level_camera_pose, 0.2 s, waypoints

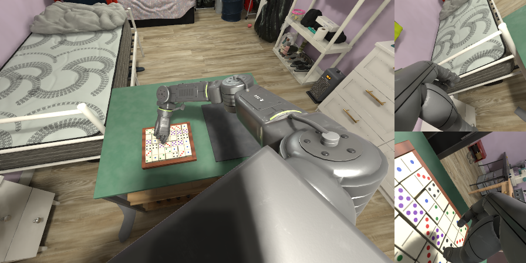R -159 608 361, -36 93 -4, 11 0 -99, 22, tips 12 16 104, 12 63 105, 5 37 61, -8 34 54, -18 33 48. L -515 282 35, 0 100 0, 57 0 -82, 81, tips 13 10 103, 18 -89 104, 3 -90 105, -11 -90 102, -24 -88 86. Base. Head -35 57. Camera 1417, 0 84 55, 100 0 0
R460652340464593496511500401022t500500500i500500500m500500500r500500500l500500500 L371571259500600500557500418081t500500500i500500500m500500500r500500500l500500500 B500500500 E500500

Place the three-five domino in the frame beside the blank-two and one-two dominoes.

R456640347464593507482500402038t500487500i500513500m500500501r500500502l501499502
